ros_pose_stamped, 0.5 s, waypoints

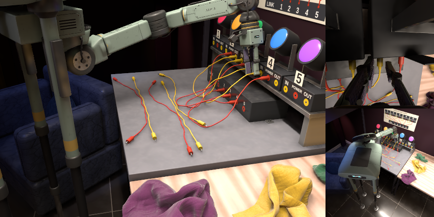R 734 -410 157, -4 -27 -96, -48 -84 26, 26. Base. Camera -224 -979 516, 60 67 -44, 75 -66 0
pose: {position: {x: 0.7341, y: -0.4100, z: 0.1567}, orientation: {x: 0.959, y: -0.246, z: 0.013, w: 0.137}}
gripper: {position: 0.0262}
base: {forward: 0.0000, left: 0.0000, turn_left: 0.000}

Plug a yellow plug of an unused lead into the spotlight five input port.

pose: {position: {x: 0.6862, y: -0.3814, z: 0.1815}, orientation: {x: 0.951, y: -0.281, z: 0.009, w: 0.130}}
base: {forward: -0.0002, left: 0.0001, turn_left: 0.000}
